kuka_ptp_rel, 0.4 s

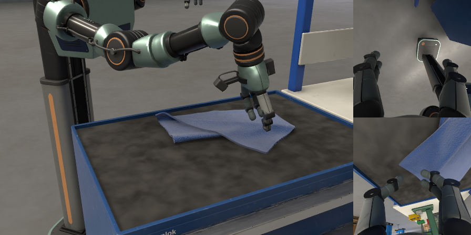R joints 70 19 42 -155 105 49, 705 -364 1038, 19 26 -95, -53 84 12, 36, tips 0 -27 146, 12 26 147, -12 26 147. L joints 19 144 128 -34 78 -69, 314 326 1220, 0 0 -100, 0 -100 0, 126, tips 0 75 145, 12 -74 147, -12 -74 147. Torso joints 692. Camera 785 -1105 1350, -33 86 -39, 94 35 -1

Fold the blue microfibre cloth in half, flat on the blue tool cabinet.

R: PTP_REL {A1 2.09, A2 -0.45, A3 -5.12, A4 -1.49, A5 -2.22, A6 -0.57}
R: GRIP(35.6)
L: PTP_REL {A1 0.03, A2 -0.06, A3 0.02, A4 -0.04, A5 0.03, A6 0.04}
